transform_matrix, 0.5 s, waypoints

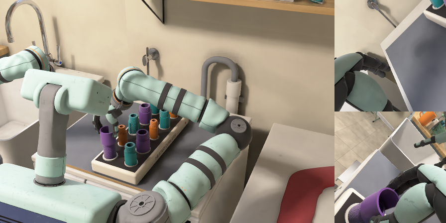R 416 19 992, 0 0 -100, 17 98 0, 39, tips 13 12 104, 18 64 105, 3 64 105. L 501 220 1013, 1 0 -100, -100 0 -1, 81, tips 13 10 103, 18 -89 104, 3 -89 105. Base. Camera -369 -474 1591, 81 31 -50, 36 -93 -1
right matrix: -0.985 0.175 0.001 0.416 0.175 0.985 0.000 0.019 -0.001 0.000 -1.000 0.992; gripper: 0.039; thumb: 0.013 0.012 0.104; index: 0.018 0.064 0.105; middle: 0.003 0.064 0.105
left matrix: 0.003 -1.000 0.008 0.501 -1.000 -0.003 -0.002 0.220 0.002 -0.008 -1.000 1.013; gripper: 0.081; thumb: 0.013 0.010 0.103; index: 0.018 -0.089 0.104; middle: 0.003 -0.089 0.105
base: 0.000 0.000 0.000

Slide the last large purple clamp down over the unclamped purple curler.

right matrix: -0.985 0.175 0.001 0.417 0.175 0.985 0.000 0.020 -0.001 0.000 -1.000 0.945; gripper: 0.024; thumb: 0.013 0.022 0.103; index: 0.017 0.059 0.104; middle: 0.004 0.060 0.104
left thumb: 0.013 0.010 0.104; index: 0.018 -0.090 0.105
